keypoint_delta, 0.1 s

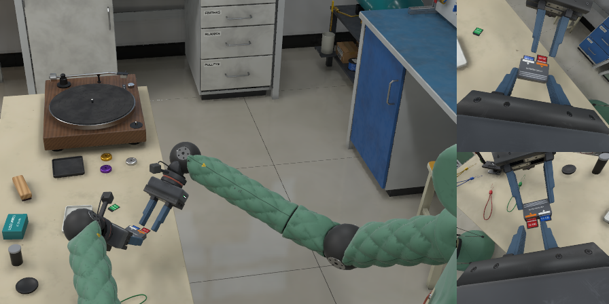R -189 1205 1478, -44 61 -66, -83 -1 55, 31. L -240 1207 1428, 42 66 62, 83 0 -56, 59. Camera 2109, 1 55 84, 100 -2 0

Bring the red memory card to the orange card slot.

R500500500475500516525501483 L500500500492500506508500495
